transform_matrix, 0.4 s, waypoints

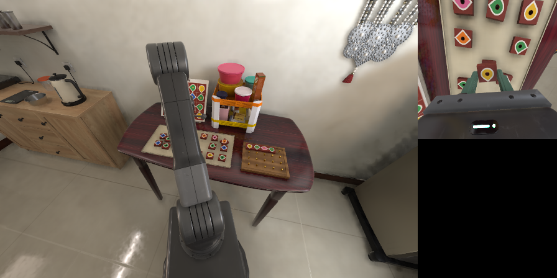R 598 27 87, 0 0 -100, -99 12 0, 43. Base. Camera -87 -9 733, 70 -8 -71, -11 -99 0
matrix: -0.116 -0.993 0.004 0.598 -0.993 0.116 -0.001 0.027 0.000 -0.004 -1.000 0.087; gripper: 0.043
base: 0.000 0.000 0.000

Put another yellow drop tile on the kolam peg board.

matrix: 0.246 -0.969 0.004 0.558 -0.969 -0.246 -0.006 -0.117 0.006 -0.002 -1.000 0.087; gripper: 0.034
